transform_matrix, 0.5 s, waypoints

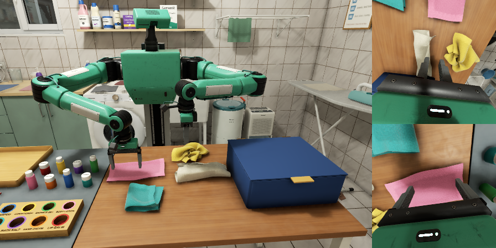R 578 -94 864, -1 0 -100, 1 -100 0, 103. L 546 164 974, -2 0 -100, -100 0 2, 24. Base. Camera 1388 109 1391, -92 6 -39, 7 100 0
right matrix: 1.000 0.007 -0.007 0.578 0.007 -1.000 0.005 -0.094 -0.007 -0.005 -1.000 0.864; gripper: 0.103
left matrix: -0.002 -1.000 -0.017 0.546 -1.000 0.002 0.001 0.164 -0.001 0.017 -1.000 0.974; gripper: 0.024
base: 0.000 0.000 0.000

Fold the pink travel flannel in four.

right matrix: 0.998 0.067 -0.006 0.546 0.067 -0.998 0.004 -0.129 -0.006 -0.005 -1.000 0.855; gripper: 0.082
